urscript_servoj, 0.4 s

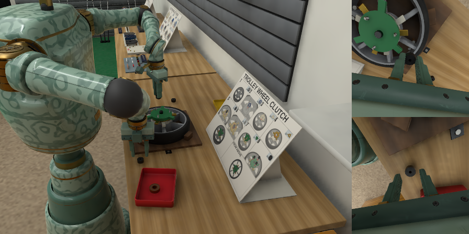R joints 92 23 -123 119 -131 73 -13, 317 -89 33, -1 0 -100, 100 9 -1, 38. L joints 93 51 -104 128 107 -95 139, 354 200 132, 1 1 -100, -53 85 0, 22. Torso joints 387. Base. Camera 504 -908 679, -6 86 -51, 100 6 -1
servoj([1.6045, 0.3941, -2.1480, 2.0841, -2.2852, 1.2758, -0.2211]) # right
rq_move(167) # right
servoj([1.6249, 0.8970, -1.8145, 2.2419, 1.8759, -1.6517, 2.4276]) # left
rq_move(204) # left
set_torso([0.387])
set_base([0.000, 0.000, 0.0000])

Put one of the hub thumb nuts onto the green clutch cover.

servoj([1.6023, 0.3934, -2.1495, 2.0802, -2.2855, 1.2727, -0.2266]) # right
servoj([1.6228, 0.7175, -1.8431, 2.2026, 1.8560, -1.6161, 2.7887]) # left
rq_move(255) # left
set_base([0.000, 0.000, 0.0003])
